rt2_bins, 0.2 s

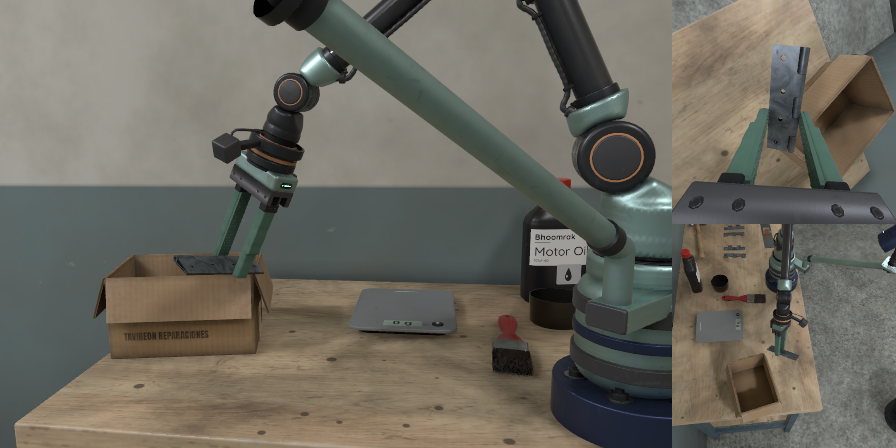R 390 298 158, 33 25 -91, 92 14 37, 36. Camera -316 644 340, 79 -58 -17, -59 -81 -1

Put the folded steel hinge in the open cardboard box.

0 159 125 133 125 142 105 172
